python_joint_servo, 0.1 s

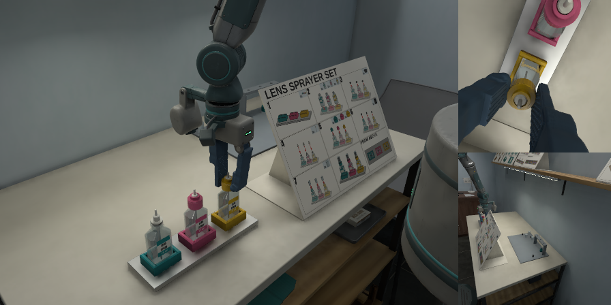R joints -30 47 111 0 22 114, 471 252 110, 0 0 -100, 100 10 0, 28. Torso joints 321. Base. Camera 2 714 532, 61 -63 -48, -72 -70 -1
arm.servo_j([-0.519, 0.829, 1.929, 0.001, 0.377, 1.991])
arm.gripper.move(0.028)
torso.move(0.321)
base.move(0.000, 0.000, 0.000)

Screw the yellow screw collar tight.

arm.servo_j([-0.513, 0.824, 1.939, -0.012, 0.375, 2.343])
arm.gripper.move(0.019)
